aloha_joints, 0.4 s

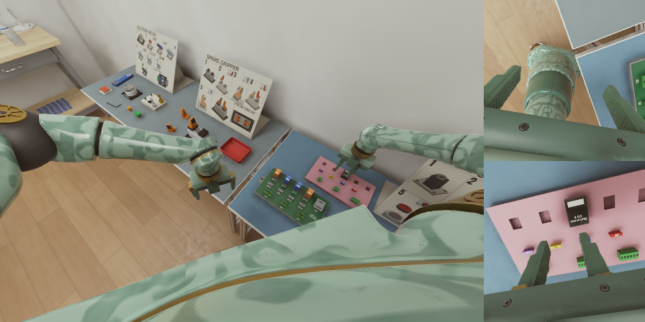R joints 26 73 -61 78 96 -64 78, 321 -544 75, 0 0 -100, -84 -55 0, 40. L joints 86 4 -121 95 -118 70 -105, 348 -8 157, 0 0 -100, 0 -100 0, 110. Torso joints 554. Base. Camera 86 -22 700, 54 -17 -83, -30 -96 0
[1.501, 0.075, -2.106, 1.653, -2.055, 1.224, -1.836, 1.00, 0.460, 1.269, -1.059, 1.366, 1.679, -1.110, 1.367, 0.36, 0.554, 0.000, 0.000, 0.000]

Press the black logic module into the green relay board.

[1.501, 0.075, -2.106, 1.654, -2.055, 1.224, -1.836, 1.00, 0.433, 1.207, -1.042, 1.164, 1.730, -1.054, 1.172, 0.36, 0.554, 0.000, 0.000, 0.000]
